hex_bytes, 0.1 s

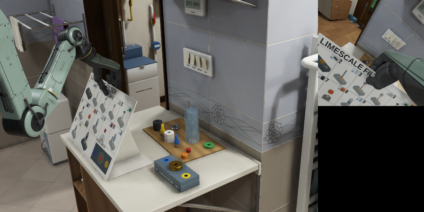R -228 507 1369, 0 100 0, 86 0 51, 1, tips 19 45 148, 30 65 149, 8 65 150, -14 49 74. Base. Camera 753, -3 39 92, 100 7 0

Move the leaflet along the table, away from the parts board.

800800800800800800FFF7FF7F48038008008008008008008008017F2800800800
